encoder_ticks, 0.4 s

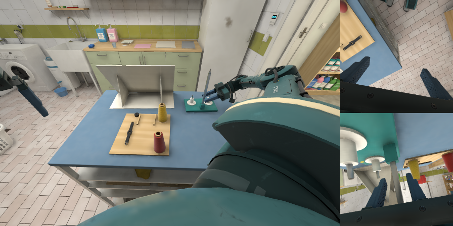R joints 81 83 -128 41 9 85 59, 373 -620 95, 59 66 -47, -74 67 0, 42. L joints 116 22 -93 86 -67 98 -115, 460 69 318, 0 0 -100, 0 100 0, 110. Torso joints 434. Base. Head -44 42. Camera 90 -58 509, 54 -52 -67, -69 -72 0
2971,2997,594,2514,2149,3012,2725,42,3365,2302,986,3025,1290,3164,735,110,434,0,0,2048,1549,2524

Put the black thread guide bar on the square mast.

2994,3040,611,2505,2095,3053,2734,42,3365,2302,986,3025,1290,3164,735,110,434,0,0,2048,1549,2524
